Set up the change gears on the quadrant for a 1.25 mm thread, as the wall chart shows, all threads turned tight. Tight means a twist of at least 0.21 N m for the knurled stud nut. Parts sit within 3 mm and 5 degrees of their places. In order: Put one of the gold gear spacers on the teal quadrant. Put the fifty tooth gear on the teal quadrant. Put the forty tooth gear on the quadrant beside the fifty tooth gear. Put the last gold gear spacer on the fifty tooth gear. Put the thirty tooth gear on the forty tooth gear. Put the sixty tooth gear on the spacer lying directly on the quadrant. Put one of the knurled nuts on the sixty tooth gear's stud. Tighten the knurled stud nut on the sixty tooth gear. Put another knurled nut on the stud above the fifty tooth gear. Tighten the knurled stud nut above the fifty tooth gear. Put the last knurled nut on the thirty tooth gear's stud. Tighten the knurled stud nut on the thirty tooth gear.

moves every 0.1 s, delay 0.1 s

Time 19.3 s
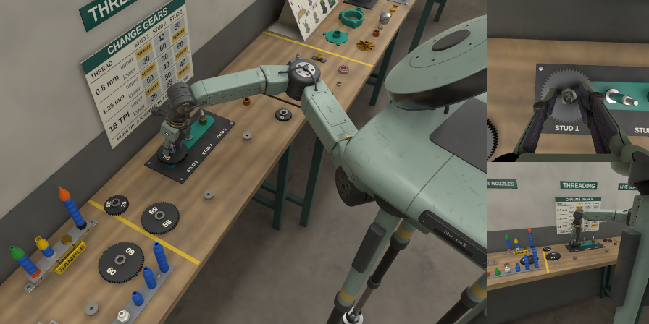C549 R436737469473595515548500588039e539682485

hold
hold
hold
R500487500499500500508
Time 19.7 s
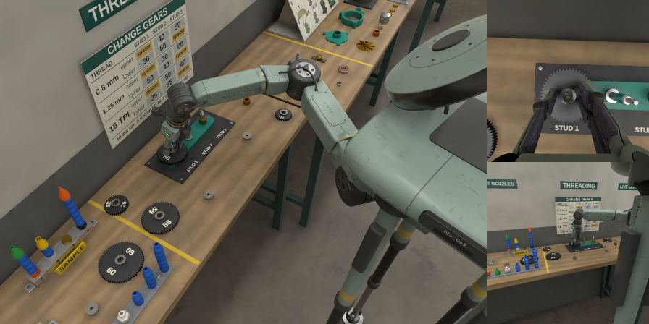C549 R436737469473595515548500588039e539682485

R500473501
R503461507
R507457514
R512463526501504500500
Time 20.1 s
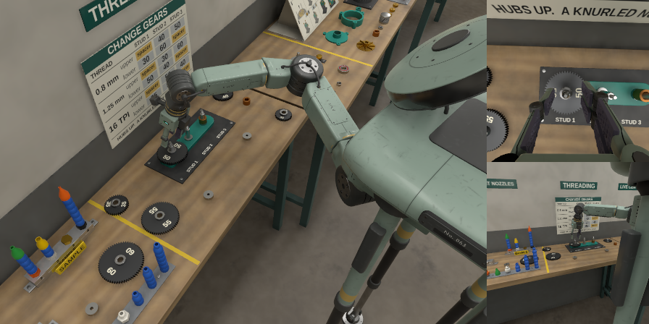C549 R437725471473595514548500588047e540678485

R516475537501507500500
R520487544500508500500
R521496547500509501500
R522501548501509501500
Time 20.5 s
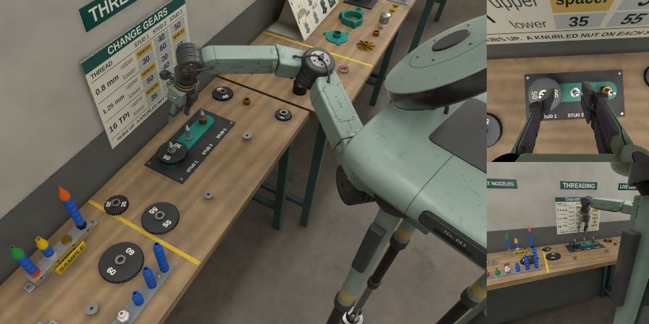C549 R446715490474595518558500581047e550673486

R522503547501508500500
R523503547501508500500
R522502546500508501500
R523502546500508501500
